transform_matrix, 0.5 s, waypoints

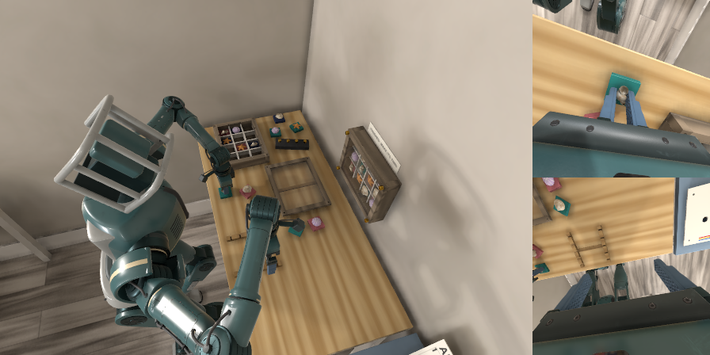R 358 -213 321, 0 0 -100, 0 -100 0, 110. L 313 243 30, 0 0 -100, -8 100 0, 17. Base. Camera 242 -619 1180, 17 60 -78, 96 -28 0
right matrix: 1.000 0.000 0.000 0.358 0.000 -1.000 0.000 -0.213 0.000 0.000 -1.000 0.321; gripper: 0.110
left matrix: -0.997 -0.082 -0.004 0.313 -0.082 0.997 0.002 0.243 0.004 0.003 -1.000 0.030; gripper: 0.017
base: 0.000 0.000 0.000

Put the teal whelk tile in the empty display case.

left matrix: -0.997 -0.082 -0.002 0.315 -0.082 0.997 0.002 0.244 0.001 0.002 -1.000 0.058; gripper: 0.008
